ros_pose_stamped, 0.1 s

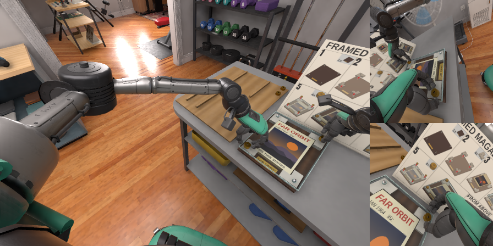R 579 -316 854, 0 1 -100, 92 -39 0, 29, tips 15 25 125, 24 68 126, 6 69 125, -10 40 66, -21 39 60. L 472 -64 849, 1 1 -100, -4 100 1, 29, tips 15 -25 124, 24 -69 126, 6 -69 125, -10 -40 66, -22 -39 60. Base. Head 19 42. Camera 130 28 1296, 61 25 -75, 33 -94 -4
right_pose: {position: {x: 0.5794, y: -0.3157, z: 0.8540}, orientation: {x: -0.834, y: -0.552, z: -0.004, w: 0.004}}
right_gripper: {position: 0.0289}
right_thumb: {thumb_x: 0.0148, thumb_y: 0.0246, thumb_z: 0.1245}
right_index: {index_x: 0.0235, index_y: 0.0685, index_z: 0.1256}
right_middle: {middle_x: 0.0059, middle_y: 0.0687, middle_z: 0.1254}
right_ring: {ring_x: -0.0098, ring_y: 0.0404, ring_z: 0.0662}
right_little: {little_x: -0.0212, little_y: 0.0390, little_z: 0.0597}
left_pose: {position: {x: 0.4722, y: -0.0637, z: 0.8494}, orientation: {x: -0.019, y: 1.000, z: 0.003, w: 0.003}}
left_gripper: {position: 0.0294}
left_thumb: {thumb_x: 0.0149, thumb_y: -0.0247, thumb_z: 0.1243}
left_index: {index_x: 0.0238, index_y: -0.0693, index_z: 0.1258}
left_middle: {middle_x: 0.0064, middle_y: -0.0690, middle_z: 0.1252}
left_ring: {ring_x: -0.0097, ring_y: -0.0401, ring_z: 0.0664}
left_little: {little_x: -0.0216, little_y: -0.0394, little_z: 0.0596}
base: {forward: 0.0000, left: 0.0000, turn_left: 0.000}
head: {pan: 0.340, tilt: 0.739}

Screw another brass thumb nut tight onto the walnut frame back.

right_pose: {position: {x: 0.5790, y: -0.3159, z: 0.8532}, orientation: {x: -0.720, y: -0.694, z: -0.009, w: 0.008}}
right_gripper: {position: 0.0285}
right_thumb: {thumb_x: 0.0156, thumb_y: 0.0241, thumb_z: 0.1243}
right_middle: {middle_x: 0.0059, middle_y: 0.0683, middle_z: 0.1250}
right_ring: {ring_x: -0.0099, ring_y: 0.0404, ring_z: 0.0663}
right_little: {little_x: -0.0209, little_y: 0.0386, little_z: 0.0600}
left_pose: {position: {x: 0.4694, y: -0.0645, z: 0.8494}, orientation: {x: -0.198, y: 0.980, z: 0.004, w: 0.003}}
left_gripper: {position: 0.0293}
left_thumb: {thumb_x: 0.0150, thumb_y: -0.0252, thumb_z: 0.1242}
left_index: {index_x: 0.0237, index_y: -0.0699, index_z: 0.1258}
left_middle: {middle_x: 0.0062, middle_y: -0.0697, middle_z: 0.1258}
left_ring: {ring_x: -0.0098, ring_y: -0.0408, ring_z: 0.0660}
left_little: {little_x: -0.0215, little_y: -0.0395, little_z: 0.0596}
base: {forward: 0.0002, left: -0.0001, turn_left: 0.000}
head: {pan: 0.340, tilt: 0.737}
